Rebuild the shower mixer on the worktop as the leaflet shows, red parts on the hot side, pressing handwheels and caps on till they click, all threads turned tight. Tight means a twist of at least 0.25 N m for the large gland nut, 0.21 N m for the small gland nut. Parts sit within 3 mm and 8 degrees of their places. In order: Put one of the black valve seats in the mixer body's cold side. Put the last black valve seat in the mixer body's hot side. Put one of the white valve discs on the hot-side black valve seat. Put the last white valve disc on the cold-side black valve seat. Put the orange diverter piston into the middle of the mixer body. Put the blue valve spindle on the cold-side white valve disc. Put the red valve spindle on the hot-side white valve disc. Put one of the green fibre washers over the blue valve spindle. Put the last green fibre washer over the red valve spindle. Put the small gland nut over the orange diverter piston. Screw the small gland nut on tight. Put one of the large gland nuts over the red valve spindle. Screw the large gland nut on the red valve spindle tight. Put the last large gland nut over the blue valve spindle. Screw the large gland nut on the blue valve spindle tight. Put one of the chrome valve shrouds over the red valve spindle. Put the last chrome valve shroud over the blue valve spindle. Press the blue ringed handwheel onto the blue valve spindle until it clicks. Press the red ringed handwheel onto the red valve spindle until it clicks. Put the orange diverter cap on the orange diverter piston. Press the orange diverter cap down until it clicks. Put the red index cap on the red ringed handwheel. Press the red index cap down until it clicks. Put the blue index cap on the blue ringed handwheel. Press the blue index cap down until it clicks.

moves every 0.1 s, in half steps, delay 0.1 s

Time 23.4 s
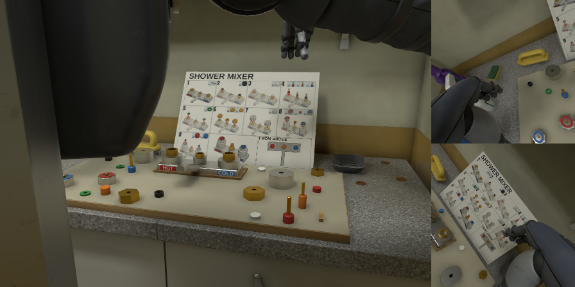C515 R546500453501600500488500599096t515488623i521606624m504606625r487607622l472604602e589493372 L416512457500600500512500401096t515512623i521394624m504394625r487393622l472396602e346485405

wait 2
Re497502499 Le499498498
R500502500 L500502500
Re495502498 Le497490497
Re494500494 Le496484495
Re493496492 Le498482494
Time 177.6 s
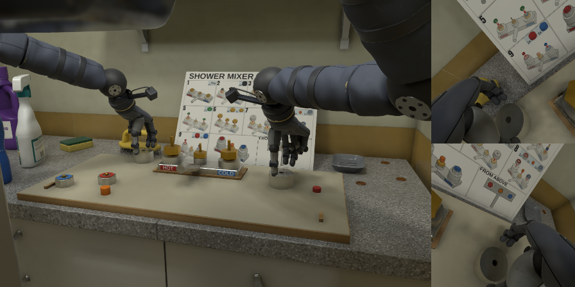C515 R541564450500600500554500584072t515503624i524591625m507590625r490540566l478539559e567507359 L450567503500600500467500406062t515491624i524415625m506414625r490460566l478461559e385486431

L500510500t500495500i500505500m500505500
Lt499501500i500505500m500505500
Li501500500m500502500
L500502500t500495500i500501500
L500500500t501489500i499502500m500502500r500500497l501500498
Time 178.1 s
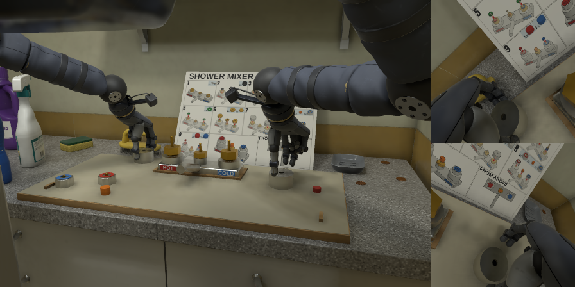C515 R541564450500600500554500584072t515503624i524591625m507590625r490540566l478539559e567507359 L449570503500600500467500406054t515490624i524420625m506420625r490460566l478461559e386488431

L500490500t501487499i499504499m500503499
L500476500i500506500m500505499r500500497l501499497
L502458499m500506499r500500497
L507442496500498500500l500500498
L521430482i499506499r499500497l500500498
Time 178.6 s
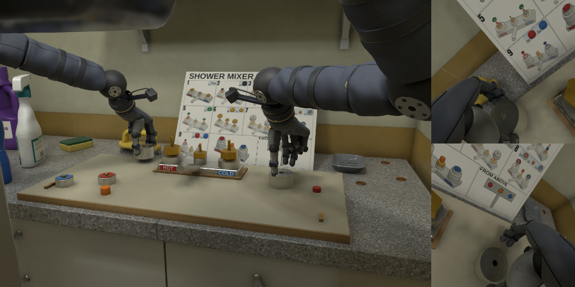C515 R541564451500600500554500584072t515503624i524591625m507590625r490540566l478539559e567507359 L450565502500600500467500406052t515487624i524420626m506420625r491460562l479460556e384486431

L540428467500498500500e489472510
L557436457r500500497l500499498
L569450449
L571462448498498501500r500499498l500499498
L562468453
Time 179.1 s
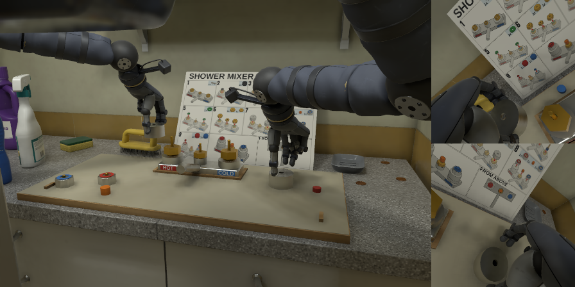C515 R541564450500600500554500584072t515503624i524591625m507590625r490540566l478539559e567507359 L461548493500600501468500405052t515487624i524420625m506420626r490460558l479459553e383481433

L548482462499498498500
L535498473r500499499l500499499e523502505
L518508485
L505506496
Lr499499499
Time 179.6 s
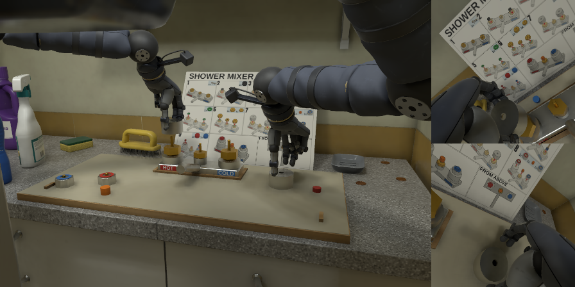C515 R541564450500600500554500584072t515503624i524591625m507590625r490540566l478539559e567507359 L473544484500600500470500405052t515487624i524420625m506420626r490458557l478458551e390482435

L500502500
hold
L499500498
hold
L497502497501498502500
L496504495
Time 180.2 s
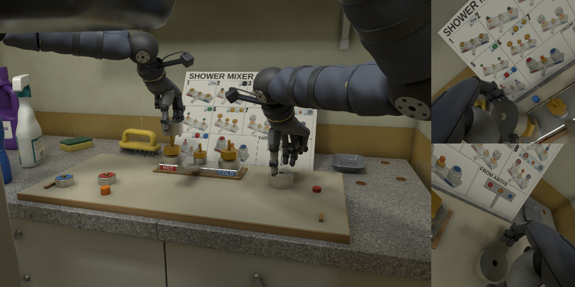C515 R541564451500600500554500584072t515503624i524591625m507590625r490540566l478539559e566507359 L473545484501600500470500405052t515487624i524420625m506420626r489458556l478458551e390482434

L501510496
L499516498
L500526500
L500532500
L500536500
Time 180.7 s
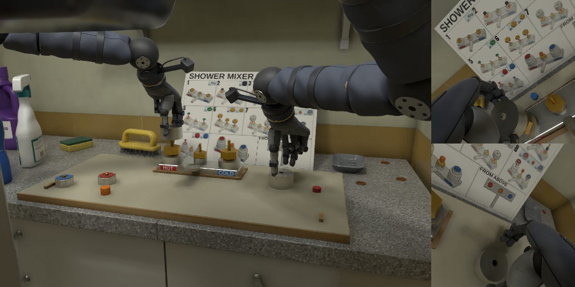C515 R541564450500600500554500584072t515503624i524591625m507590625r490540566l478539559e567507359 L473549484500600500471500404052t515487624i524420625m506420626r489458556l478458551e390484434

L500538500
L500534500
L500526500
L499516498
L500508500
